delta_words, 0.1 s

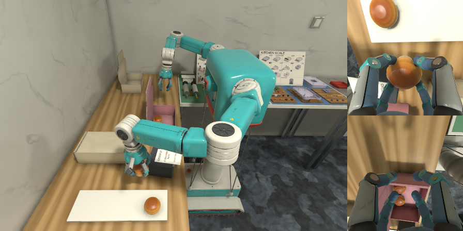R -44 525 1034, -10 99 -6, 74 3 -68, 40, tips 0 -27 124, 27 0 123, 0 26 123, -27 0 123. L -116 581 438, 8 100 1, -72 7 -69, 44, tips 0 28 123, 28 0 123, 0 -29 123, -29 0 123. Base. Camera 692, 2 59 81, 100 -3 0

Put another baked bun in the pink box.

R right 0i500500501m500500501r500500500 L right 25 up 5 away 60 tipaway 1 close 3t500499500i499500500m500501500r502500499 B500500500
